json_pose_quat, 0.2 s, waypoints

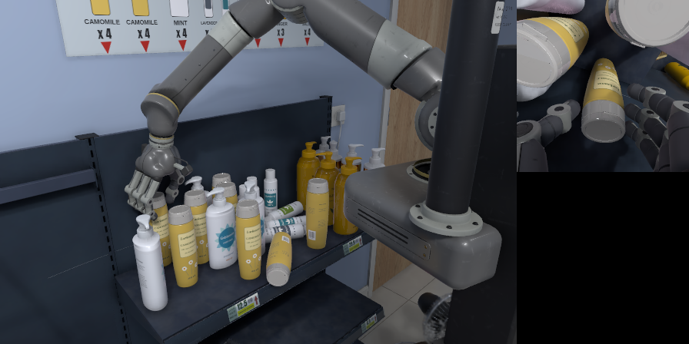R 586 453 198, 20 13 -97, -53 85 0, 62, tips 0 -45 176, 30 42 178, 0 41 178, -30 41 178. Base. Camera -368 568 601, 86 -38 -33, -41 -91 -3
{"arm": {"position": [0.586, 0.453, 0.198], "rotation": [0.117, -0.274, 0.954, 0.033], "gripper": 0.062, "thumb": [0.000, -0.045, 0.176], "index": [0.030, 0.042, 0.178], "middle": [0.000, 0.041, 0.178], "ring": [-0.030, 0.041, 0.178]}, "base": [0.000, 0.000, 0.000]}

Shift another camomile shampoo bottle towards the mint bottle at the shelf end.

{"arm": {"position": [0.588, 0.452, 0.194], "rotation": [0.119, -0.274, 0.954, 0.034], "gripper": 0.039, "thumb": [0.000, -0.033, 0.176], "index": [0.030, 0.030, 0.178], "middle": [0.000, 0.029, 0.178], "ring": [-0.030, 0.029, 0.178]}}
